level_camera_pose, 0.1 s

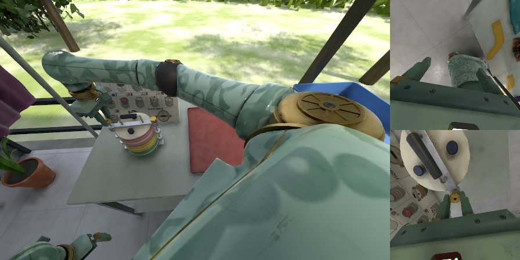R -349 381 351, 0 100 1, -13 1 -99, 23. L -357 616 -58, 0 100 0, 65 0 76, 110. Base. Head -50 52. Camera 1385, 0 78 62, 100 0 0
R413595338500600501487501401023 L411654235500600500565500576110 B500500500 E500500

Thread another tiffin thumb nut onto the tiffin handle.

R413596338500600501503501400018
